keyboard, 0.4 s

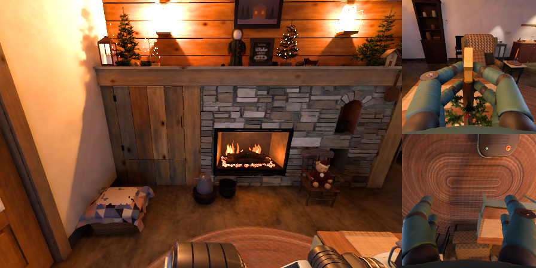R 346 378 -397, 0 100 0, -7 0 100, 112, tips 19 -66 131, 19 66 131, -19 66 131, -19 -66 131. L 478 377 216, 99 0 -11, -11 -1 -99, 6, tips 18 10 131, 19 -12 130, -19 -16 130, -19 15 131. Base. Head 86 20. Camera 736, 0 34 94, 100 0 0

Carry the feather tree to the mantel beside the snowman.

L> x6 thumb 1 -1 0 B -6 16 0.0
